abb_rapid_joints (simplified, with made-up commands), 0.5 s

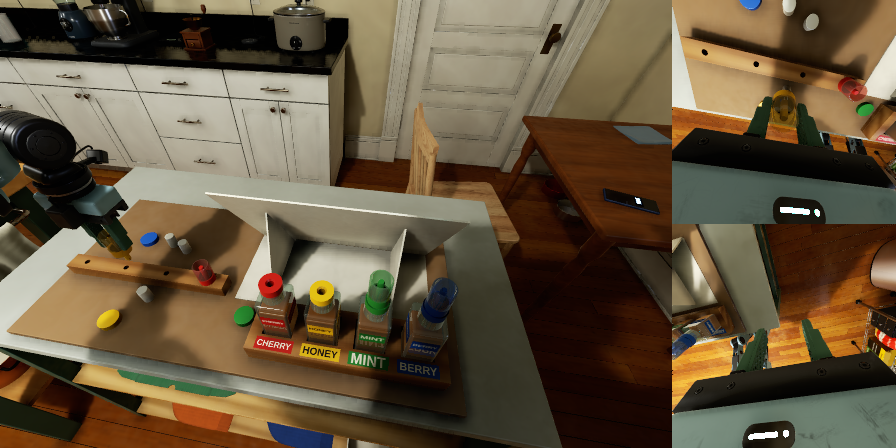R joints 129 84 -84 116 -77 110 -136, 360 -442 322, 0 0 -100, -17 -98 0, 49. L joints 106 59 -86 86 88 -91 15, 528 414 171, -1 0 -100, -19 -98 0, 33. Torso joints 456. Base. Head -1 45. Camera 165 -1 574, 71 -1 -71, -2 -100 0
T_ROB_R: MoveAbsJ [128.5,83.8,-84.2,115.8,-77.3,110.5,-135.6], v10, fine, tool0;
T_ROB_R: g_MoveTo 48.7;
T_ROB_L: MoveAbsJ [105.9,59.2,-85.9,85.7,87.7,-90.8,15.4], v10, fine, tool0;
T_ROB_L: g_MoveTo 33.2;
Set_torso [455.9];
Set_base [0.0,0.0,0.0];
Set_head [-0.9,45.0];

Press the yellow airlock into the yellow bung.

T_ROB_R: MoveAbsJ [128.4,83.8,-84.3,115.8,-77.4,110.3,-135.6], v10, fine, tool0;
T_ROB_L: MoveAbsJ [110.3,55.8,-83.1,108.3,92.8,-96.8,42.2], v400, fine, tool0;
T_ROB_L: g_MoveTo 19.2;
